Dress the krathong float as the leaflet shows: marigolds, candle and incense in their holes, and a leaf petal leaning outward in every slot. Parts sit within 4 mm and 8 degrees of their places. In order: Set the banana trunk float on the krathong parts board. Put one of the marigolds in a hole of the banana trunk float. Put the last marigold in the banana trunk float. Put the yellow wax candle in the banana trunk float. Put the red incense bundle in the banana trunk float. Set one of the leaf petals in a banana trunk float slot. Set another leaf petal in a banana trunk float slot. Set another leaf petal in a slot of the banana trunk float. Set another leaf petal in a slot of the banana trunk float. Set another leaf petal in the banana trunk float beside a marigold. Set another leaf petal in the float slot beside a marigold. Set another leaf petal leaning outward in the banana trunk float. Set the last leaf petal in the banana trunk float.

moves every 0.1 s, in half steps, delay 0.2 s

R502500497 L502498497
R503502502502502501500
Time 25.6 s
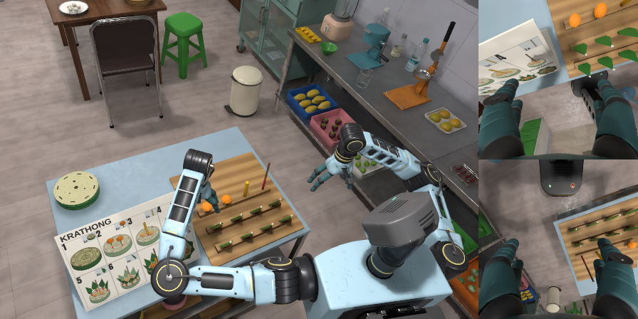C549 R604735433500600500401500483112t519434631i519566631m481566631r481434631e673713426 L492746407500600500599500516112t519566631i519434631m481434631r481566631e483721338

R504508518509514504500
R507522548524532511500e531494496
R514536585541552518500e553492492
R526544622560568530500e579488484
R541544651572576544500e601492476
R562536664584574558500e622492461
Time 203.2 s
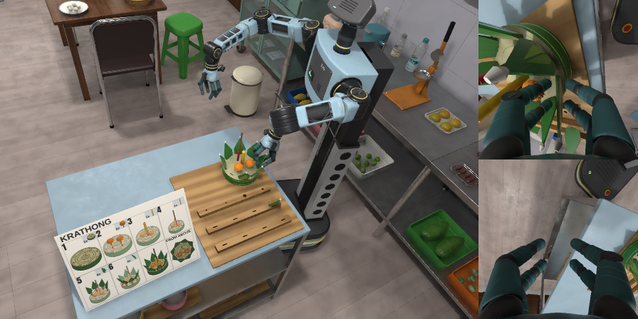C549 R493783598499598483573489433036t519474631i519526631m481526631r481474631e552713655 L556802510466588467592538508019t518517632i519482631m481483631r481517631e562704472

L529426505502498501500
L529416502510488497500
L525412494519474492500
L512416479531452486500
L497426459542434482500
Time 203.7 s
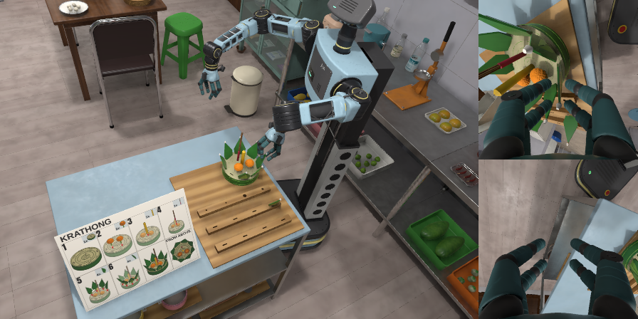C549 R493783598499598482573489433036t519474631i519526631m481526631r481474631e552713655 L561789511468589468592538512019t518517632i519482631m481483631r481517631e564695466

L476448433548418482500
L464470410549410483500i500501500
L459488394548406484500
L467498384550406486500e659538402
L491502379550408486500e673546420
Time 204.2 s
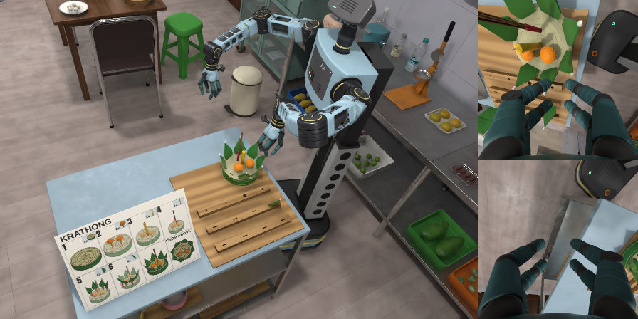C549 R493783598499598483573489433036t519474631i519526631m481526631r481474631e552713655 L558777500491599487575516564018t518517632i519483631m481483631r481517631e589691439

L517506376548410484500e680550441
L542514373546412480500
L556524374544414476500
L565536376542418469500
L566544381537424466500
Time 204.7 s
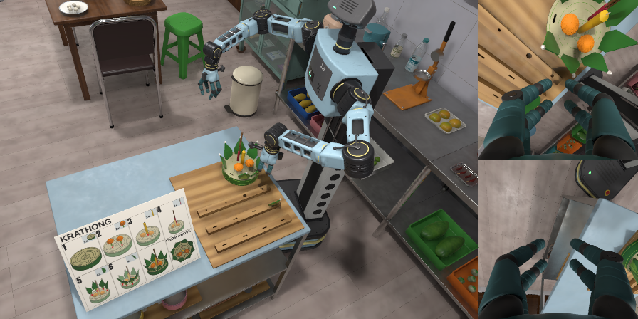C549 R493783597499598483573489433036t519474631i519526631m481526631r481474631e552713655 L559778476501598521519480596018t518517632i519483631m481483631r481517631e625700427

L560546395532434466500
L550546414525446469500
L536544442517464475500
L522540469511478483500
L510526487
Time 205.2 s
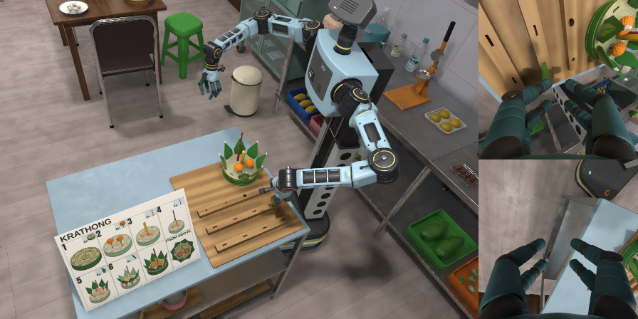C549 R493783597499598483573489433036t519474631i519526631m481526631r481474631e552713655 L572787454505588547466458584018t518517632i519483631m481483631r481517631e637703428

hold
L502502501498498499500
hold
hold
hold
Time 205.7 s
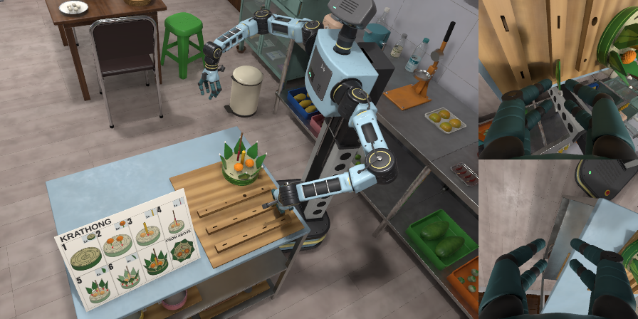C549 R493783597499598483573489433036t519474631i519526631m481526631r481474631e552713655 L574791451507586550457457580018t518517632i519483631m481483631r481517631e635703428

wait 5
L502498504
hold
hold
hold
hold
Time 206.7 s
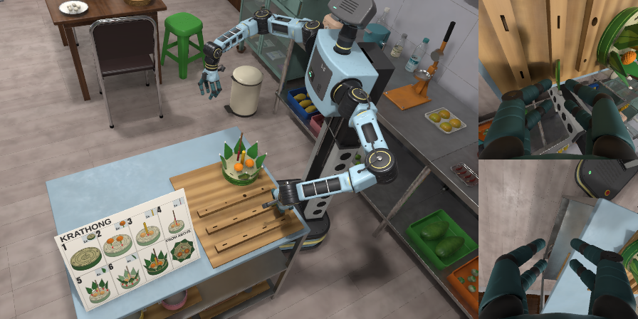C549 R493783597499598483573489433036t519474631i519526631m481526631r481474631e552713655 L573791452507587550457458580018t518517632i519483631m481483631r481517631e635703428

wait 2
L500518510t500497499i500504499m500503499r500497499
L496536518t500493498i500510497m500509497r500491497
L493558528t500497499i500504499m500503499r500497499
L490568533502500501500t500494498i500509497m500509497r500492497
L492566532t500502501i500496502m500497502r500502502e448516502
L495554526i500495502m500497502r500503502e462522503
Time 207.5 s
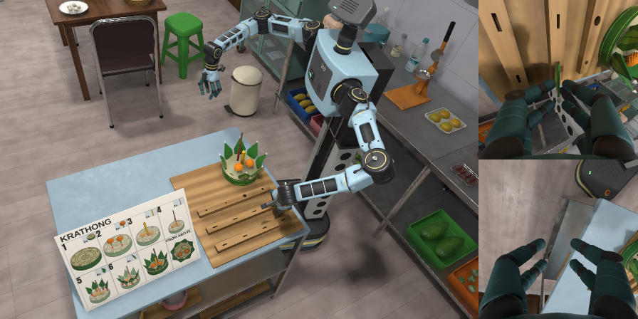C549 R493783597498598483573489433036t519474631i519526631m481526631r481474631e552713655 L573798455507586550457457580007t518513630i519489630m481488629r481512629e628704428

L499534517499500502500i500494502e476514501
Le489508501
L500504503
hold
hold
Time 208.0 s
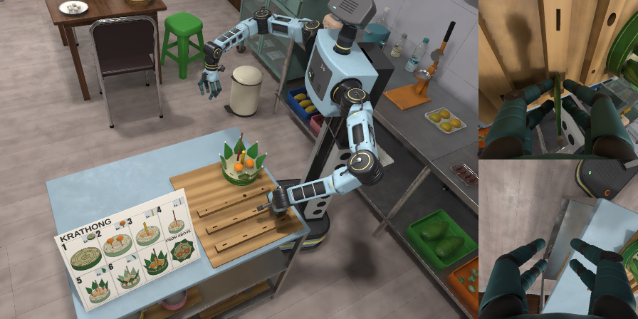C549 R493783597499598483573489433036t519474631i519526631m481526631r481474631e552713655 L571807459507586550458457580012t518514631i519486631m481486631r481514631e623706428

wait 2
Lt500495500i500505500m500505500r500495500
hold
Lt500495500i500505500m500505500r500495500
Lt500495500i500506500m500505500r500495500
Lt501500500i500501500m500505500r500497500
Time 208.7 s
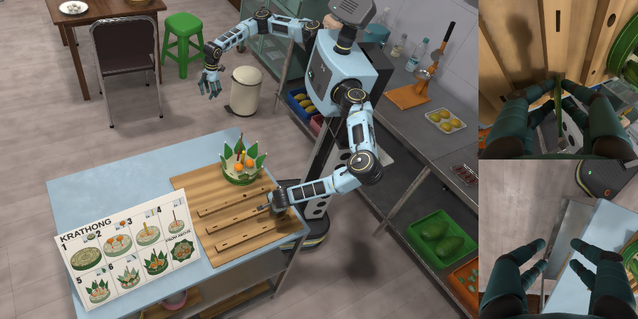C549 R493783597499598483573489433036t519474631i519526631m481526631r481474631e552713655 L571807459507586550458457580005t518510631i519489632m481490631r481510631e623706428

Lt500494497i500510495m500509496r500491496
Lt500488493i500519489m500518490r500482490
Lt500483491i500526485m500524485r500475485
hold
Li500524486
hold
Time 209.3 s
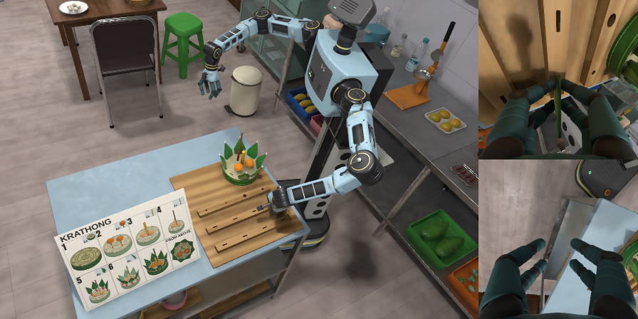C549 R493783597499598483573489433036t519474631i519526631m481526631r481474631e552713655 L571807458507586550458457580001t518508630i519491631m481493631r481508631e623706428

hold
L502484501
L503466500
L503448500
L497438500500502500500
L478434505499512502500
L450434512498524503500
